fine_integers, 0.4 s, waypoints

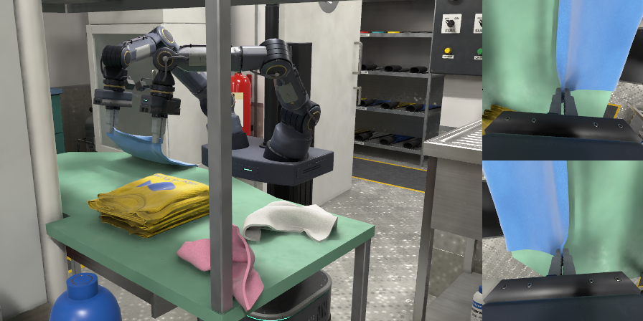R 610 -132 967, 17 0 -99, 99 1 17, 3. L 607 91 967, 17 0 -98, -98 -2 -17, 4. Base. Camera 1480 1181 1267, -72 -64 -26, -66 75 0
60968,-13243,96715,21212,21487,1844,299,60697,9060,96653,-21464,21114,-1866,446,0,0,0

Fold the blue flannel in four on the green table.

61781,-13310,96694,21065,21352,1994,0,61666,9113,96686,-21251,21103,-2061,0,-5,-17,0
